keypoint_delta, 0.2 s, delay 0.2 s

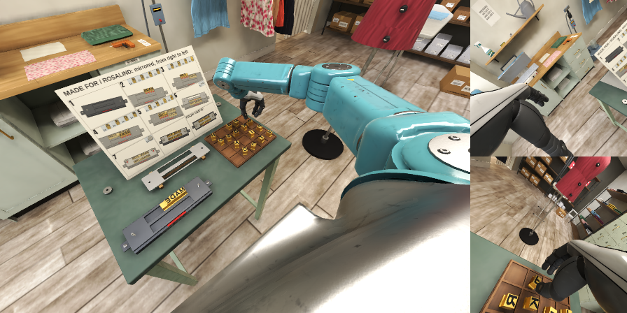R 61 458 571, 0 100 0, 89 0 46, 26, tips 15 27 124, 24 67 125, 7 67 125. L -551 100 59, 0 100 0, 61 0 -79, 96, tips 15 12 123, 21 -106 124, 4 -106 125. Base. Head -38 52. Camera 519, 0 79 62, 100 0 0

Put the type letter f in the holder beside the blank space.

R500504499497500499505500503t500500500i500500500m500499500 L500500500 B500500500 E501500
